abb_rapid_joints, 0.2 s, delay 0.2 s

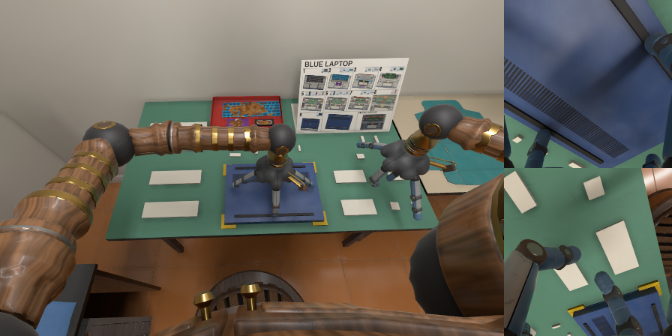R joints 101 85 -111 128 72 -77 -71, 401 -521 120, 0 -1 -100, -20 98 -1, 34, tips 0 -26 179, 146 0 158, 0 27 178, -146 0 157. L joints 8 66 -100 102 64 -86 89, 476 -156 46, 0 1 -100, -99 15 0, 183, tips 0 101 179, 145 0 159, -1 -101 179, -146 0 158. Torso joints 386. Base. Head -10 58. Camera 102 -16 816, 52 -9 -85, -17 -98 0
T_ROB_R: MoveAbsJ [100.8,85.2,-111.1,128.4,72.3,-77.0,-71.0], vmax, fine, tool0;
T_ROB_R: g_MoveTo 33.6;
T_ROB_R: Set_thumb [0.0,-26.4,178.6];
T_ROB_R: Set_index [146.0,0.1,157.7];
T_ROB_R: Set_middle [0.0,26.8,178.4];
T_ROB_R: Set_ring [-145.8,0.1,157.3];
T_ROB_L: MoveAbsJ [7.9,66.3,-100.2,102.3,64.4,-86.1,89.0], vmax, fine, tool0;
T_ROB_L: g_MoveTo 182.5;
T_ROB_L: Set_thumb [0.0,101.3,179.2];
T_ROB_L: Set_index [144.6,0.0,158.9];
T_ROB_L: Set_middle [-0.5,-100.8,179.5];
T_ROB_L: Set_ring [-145.9,0.0,157.6];
Set_torso [386.0];
Set_base [0.0,0.0,0.0];
Set_head [-10.0,58.1];

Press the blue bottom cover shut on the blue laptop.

T_ROB_R: MoveAbsJ [100.7,85.2,-111.0,128.4,72.4,-77.1,-71.0], vmax, fine, tool0;
T_ROB_R: g_MoveTo 33.5;
T_ROB_R: Set_thumb [0.0,-26.7,178.4];
T_ROB_R: Set_index [145.7,0.1,158.0];
T_ROB_R: Set_middle [0.0,26.7,178.4];
T_ROB_R: Set_ring [-145.5,0.1,157.9];
T_ROB_L: MoveAbsJ [7.9,66.1,-100.5,102.0,64.1,-85.8,89.0], vmax, fine, tool0;
T_ROB_L: g_MoveTo 161.3;
T_ROB_L: Set_thumb [0.0,71.9,181.2];
T_ROB_L: Set_index [137.9,0.0,164.4];
T_ROB_L: Set_middle [-0.4,-58.0,181.5];
T_ROB_L: Set_ring [-136.5,0.0,164.9];
